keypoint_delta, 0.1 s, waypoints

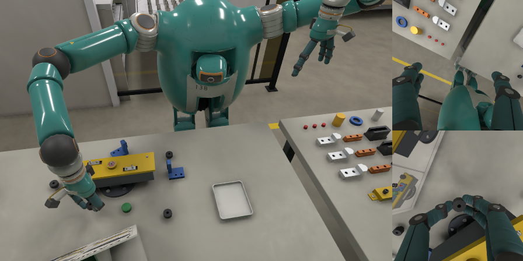R -284 644 348, 0 100 1, -86 0 50, 15, tips 0 -16 145, 12 17 146, -12 17 146. L 369 396 702, 0 100 -1, -81 -1 -59, 126, tips 0 75 145, 12 -74 147, -12 -74 147. Base. Camera 1548, 1 70 71, 100 -2 0

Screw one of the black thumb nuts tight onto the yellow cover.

R497487505488501509511501490t500518492i500484494m500486495 L500500500
